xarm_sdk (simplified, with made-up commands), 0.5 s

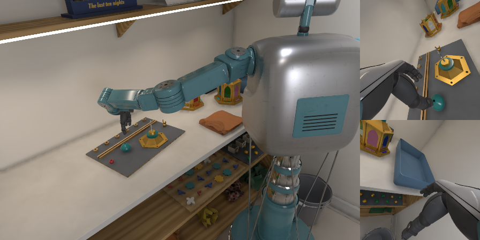R 399 -253 142, 0 0 -100, 100 0 0, 96, tips 15 -12 123, 21 106 124, 4 106 125. L 155 713 127, -1 -1 -100, -99 12 1, 60, tips 15 -9 125, 21 -84 125, 4 -84 126. Base. Camera -878 512 733, 87 -4 -50, -8 -100 -6
right.set_servo_cartesian([398.8, -253.3, 141.9, 180.0, 0.0, 90.0])
right.set_gripper_position(850)
right.move_thumb(15.0, -12.0, 123.1)
right.move_index(21.2, 105.6, 124.3)
right.move_middle(4.0, 106.3, 125.3)
left.set_servo_cartesian([154.6, 713.0, 127.4, 179.5, -0.6, -96.9])
left.set_gripper_position(531)
left.move_thumb(15.0, -9.5, 124.5)
left.move_index(21.1, -84.5, 125.4)
left.move_middle(3.9, -84.5, 125.6)
base.move(0.0, 0.0, 0.0)

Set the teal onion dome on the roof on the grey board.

right.set_servo_cartesian([398.9, -253.3, 141.8, 180.0, 0.0, 90.0])
left.set_servo_cartesian([145.1, 732.4, 73.1, 179.8, 0.0, -92.0])
left.set_gripper_position(533)
left.move_thumb(15.1, -9.2, 124.5)
left.move_index(21.1, -84.1, 125.4)
left.move_middle(3.9, -84.1, 125.5)
base.move(-0.1, 0.1, 0.0)
